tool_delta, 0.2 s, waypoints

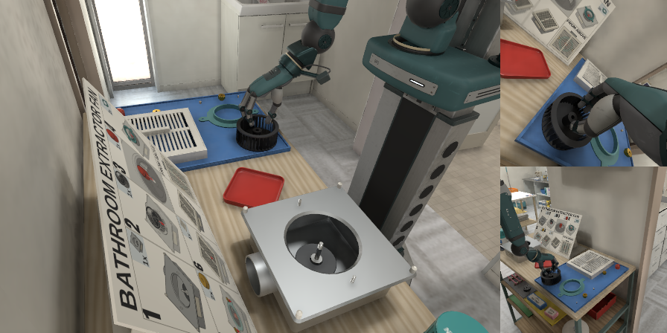R 48 427 705, -8 100 -2, -96 -8 -28, 30, tips 15 25 125, 21 69 125, 4 69 125. Base. Camera 496, 3 64 77, 100 -5 0

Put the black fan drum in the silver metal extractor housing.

R500497533500500500501t500500500i500500499m500500500 B501500500
